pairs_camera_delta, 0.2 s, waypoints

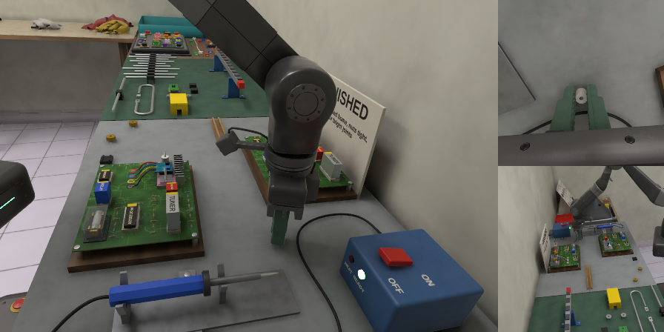R 46 104 499, -7 86 51, 9 -50 86, 12. Base. Camera 361, 7 -86 -51

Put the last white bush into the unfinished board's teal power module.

position x=+1 y=-28 z=-16 rotation rx=+0.0 ry=-0.5 rz=-0.2 grip=-12 | base forward=+0 left=+0 turn_left=+0.0
